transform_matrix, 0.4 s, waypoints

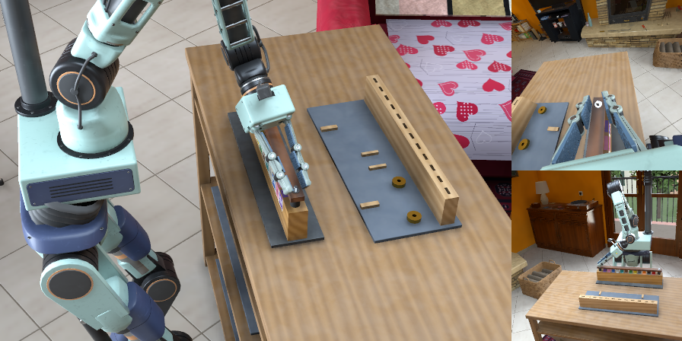R 391 -166 144, 19 -76 -62, -97 -25 0, 27. Base. Camera 57 -1341 1169, 17 76 -63, 97 -23 -1
matrix: 0.151 -0.969 0.195 0.391 -0.596 -0.247 -0.764 -0.166 0.788 -0.001 -0.615 0.144; gripper: 0.027
base: 0.000 0.000 0.000

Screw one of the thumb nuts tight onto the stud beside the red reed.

matrix: 0.151 -0.969 0.195 0.391 -0.597 -0.246 -0.764 -0.166 0.788 -0.001 -0.615 0.148
